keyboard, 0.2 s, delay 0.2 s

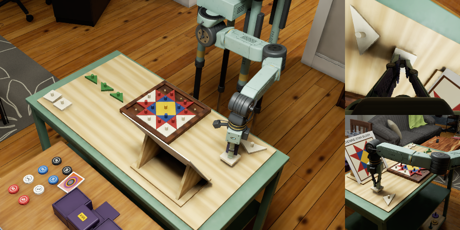R 259 1157 1015, 0 100 0, -34 0 -94, 11. Base. Camera 2038, 2 69 72, 100 -3 0

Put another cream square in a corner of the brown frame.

> a17 r16 w37 x4
